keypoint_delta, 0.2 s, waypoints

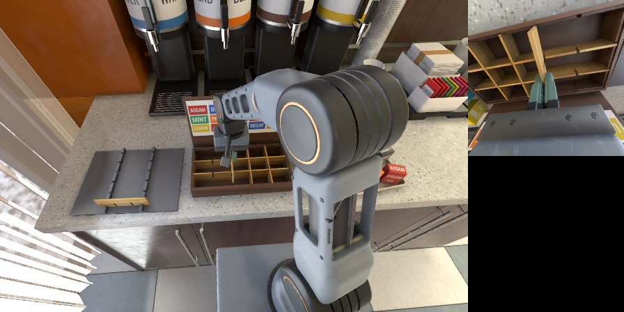R -8 548 415, 0 100 -6, -100 0 -7, 3. Base. Head -4 53. Camera 646, 0 80 60, 100 0 0

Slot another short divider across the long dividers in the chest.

R498505499497499501506499501 B500500500
